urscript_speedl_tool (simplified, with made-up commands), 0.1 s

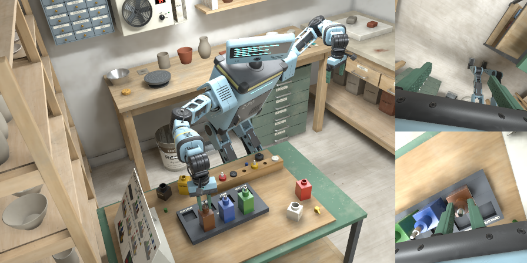R -82 1078 988, 2 99 -17, -99 0 -17, 26. L 659 960 1757, 0 100 0, -78 0 -62, 110. Base. Camera 1238, -6 58 81, 99 10 0

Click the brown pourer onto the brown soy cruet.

right: speedl(in_tool([-0.002, 0.002, 0.021, 0.00, 0.00, 0.00]), a=5)
right: rq_move(254)
left: speedl(in_tool([0.000, 0.000, 0.000, 0.00, 0.00, 0.00]), a=5)
left: rq_move(0)
set_base([0.000, 0.000, 0.00])
